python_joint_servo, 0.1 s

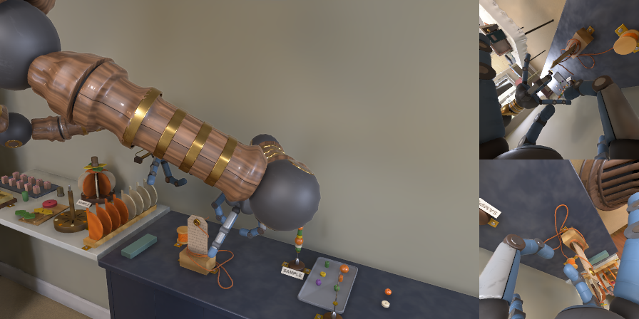R joints 69 64 -103 101 76 -72 -64, 621 -292 158, 2 31 -95, -15 94 31, 34, tips 0 -27 163, 146 0 157, 0 27 163, -144 0 160. L joints 31 46 -72 85 89 -74 -52, 660 -94 255, -18 -76 -62, -5 64 -76, 30, tips 0 25 163, 146 0 157, 0 -25 162, -146 0 158. Torso joints 521. Base. Camera -229 -818 746, 80 49 -35, 53 -85 3
right.servo_j([1.199, 1.117, -1.797, 1.770, 1.325, -1.249, -1.116])
right.gripper.move(0.034)
right.move_thumb(0.000, -0.027, 0.163)
right.move_index(0.146, 0.000, 0.157)
right.move_middle(0.000, 0.027, 0.163)
right.move_ring(-0.144, 0.000, 0.160)
left.servo_j([0.545, 0.796, -1.249, 1.488, 1.545, -1.297, -0.911])
left.gripper.move(0.030)
left.move_thumb(0.000, 0.025, 0.163)
left.move_index(0.146, 0.000, 0.157)
left.move_middle(0.000, -0.025, 0.162)
left.move_ring(-0.146, 0.000, 0.158)
torso.move(0.521)
base.move(0.000, 0.000, 0.000)

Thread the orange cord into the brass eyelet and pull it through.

right.servo_j([1.063, 1.124, -1.830, 1.648, 1.261, -1.248, -1.115])
right.move_ring(-0.147, 0.000, 0.156)
left.servo_j([0.613, 0.796, -1.261, 1.534, 1.563, -1.339, -0.913])
left.move_ring(-0.146, 0.000, 0.157)
